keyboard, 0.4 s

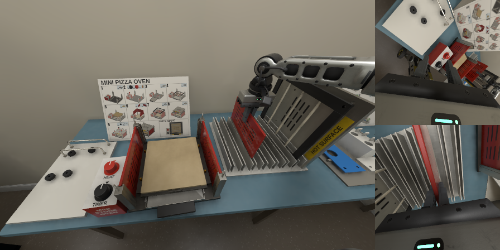R 247 329 403, 0 100 -1, -100 0 -5, 8. L -450 209 139, 35 86 36, 65 -50 57, 43. Base. Head -8 42. Camera 1344, 0 67 74, 100 0 0

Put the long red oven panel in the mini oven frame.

R> a59 r68 e17 x8
